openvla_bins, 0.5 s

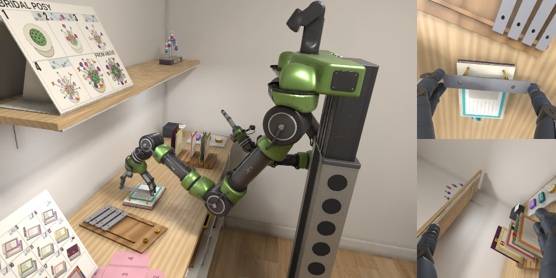R 102 -77 1526, -40 -50 77, 37 68 64, 126, tips 0 -80 142, 12 80 143, -12 79 144. L -300 210 1277, -5 91 42, -98 -13 17, 126, tips 0 73 145, 12 -70 147, -12 -70 146. Base. Camera 760, 6 -93 -36

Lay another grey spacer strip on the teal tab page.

128 128 128 128 128 128 255 128 128 128 128 128 128 128 128 128 129 144 136 131 128 128 225 128 128 128 128 128 128 128 128 128 128 128 128
